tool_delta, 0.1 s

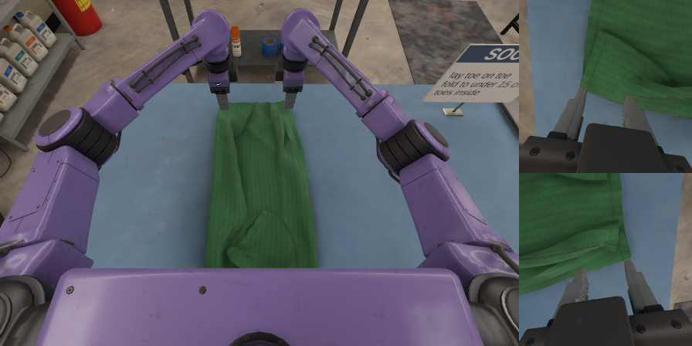R 86 503 516, 0 99 10, -1 -10 99, 50. L -104 503 512, 0 99 10, 2 10 -99, 50. Base. Head 0 63. Camera 1425, 0 89 46, 100 0 0

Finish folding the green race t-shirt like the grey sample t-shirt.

R500502502500500500500 L500498502500500500500 B522500500
